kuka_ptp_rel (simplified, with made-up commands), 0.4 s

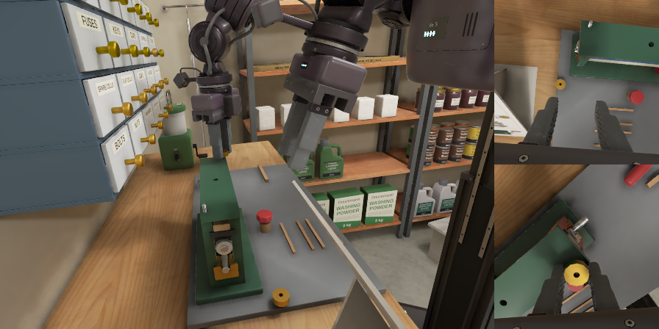R joints 116 3 -137 75 -51 36 -162, 574 -56 185, 0 1 -100, -57 -82 0, 26. L joints 113 48 -107 119 -74 -4 -20, 492 168 245, 34 -4 -94, 0 -100 4, 40. Torso joints 844. Base. Camera 596 495 371, -12 -92 -38, -99 16 -7

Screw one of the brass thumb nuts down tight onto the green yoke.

R: PTP_REL {A1 0.02, A2 -0.02, A3 -0.08, A4 -0.05, A5 0.00, A6 0.02, A7 -0.13}
R: GRIP(20.2)
L: PTP_REL {A1 -0.01, A2 -0.08, A3 0.01, A4 -0.03, A5 -0.01, A6 0.00, A7 0.04}
